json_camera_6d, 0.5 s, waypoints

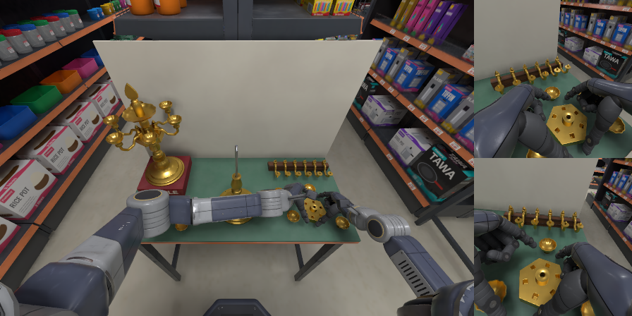R 302 187 696, -46 48 75, 32 -70 64, 72, tips 15 -13 123, 15 105 123, 6 44 75, -10 40 66, -22 39 59. L 246 166 678, 60 63 49, -21 72 -67, 72, tips 15 12 123, 15 -106 124, 6 -44 74, -9 -40 66, -21 -39 60. Base. Head 0 47. Camera 672, 0 -68 -73
{"right": {"position": [0.302, 0.187, 0.696], "rotation": [-0.832, -0.529, -0.164, 0.316, -0.696, 0.645], "gripper": 0.072, "thumb": [0.015, -0.013, 0.123], "index": [0.015, 0.105, 0.123], "middle": [0.006, 0.044, 0.075], "ring": [-0.010, 0.040, 0.066], "little": [-0.022, 0.039, 0.059]}, "left": {"position": [0.246, 0.166, 0.678], "rotation": [0.771, -0.297, -0.564, -0.211, 0.716, -0.666], "gripper": 0.072, "thumb": [0.015, 0.012, 0.123], "index": [0.015, -0.106, 0.124], "middle": [0.006, -0.044, 0.074], "ring": [-0.009, -0.040, 0.066], "little": [-0.021, -0.039, 0.060]}, "base": [0.000, 0.000, 0.000], "head": [-0.001, 0.819]}

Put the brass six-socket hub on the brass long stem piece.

{"right": {"position": [0.302, 0.196, 0.705], "rotation": [-0.832, -0.530, -0.164, 0.317, -0.696, 0.644], "gripper": 0.064, "thumb": [0.015, -0.008, 0.124], "index": [0.015, 0.093, 0.125], "middle": [0.006, 0.043, 0.076], "ring": [-0.010, 0.041, 0.066], "little": [-0.021, 0.039, 0.060]}, "left": {"position": [0.246, 0.166, 0.678], "rotation": [0.771, -0.296, -0.564, -0.211, 0.716, -0.666], "gripper": 0.072, "thumb": [0.015, 0.012, 0.123], "index": [0.016, -0.106, 0.124], "middle": [0.006, -0.044, 0.074], "ring": [-0.009, -0.040, 0.066], "little": [-0.021, -0.039, 0.060]}, "base": [0.000, 0.000, 0.000], "head": [-0.002, 0.819]}
